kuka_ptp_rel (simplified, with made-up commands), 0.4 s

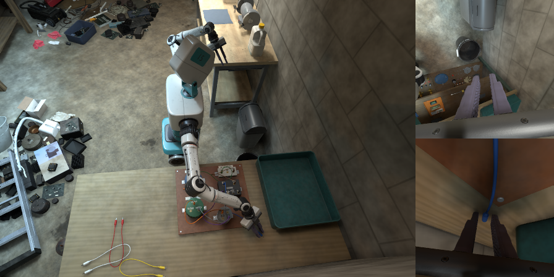R joints 32 95 -61 83 -127 35 69, 420 -762 19, 43 -51 -74, 76 65 0, 26. L joints 75 102 -37 119 -58 87 122, 353 365 320, 45 -36 -82, 89 18 41, 20. Torso joints 375. Base. Camera 10 -908 1411, 11 51 -86, 99 -12 6

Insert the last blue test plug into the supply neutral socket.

R: PTP_REL {A1 0.00, A2 -0.06, A3 -0.02, A4 -0.08, A5 0.07, A6 -0.03, A7 -0.06}
R: GRIP(0.0)
